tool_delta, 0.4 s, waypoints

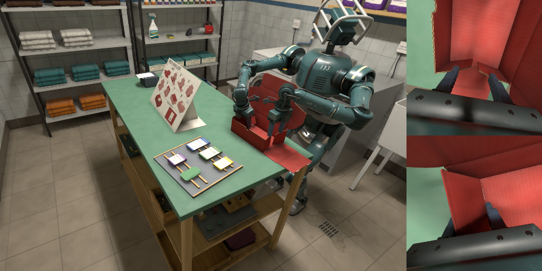R 261 668 1096, 28 94 19, 58 -1 -81, 48. L 368 606 924, -2 100 1, 85 1 53, 63. Base. Camera 697, 2 57 82, 100 -4 0

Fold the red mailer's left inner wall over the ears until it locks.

R497493503500501500460 L497500514498499500502 B500500500
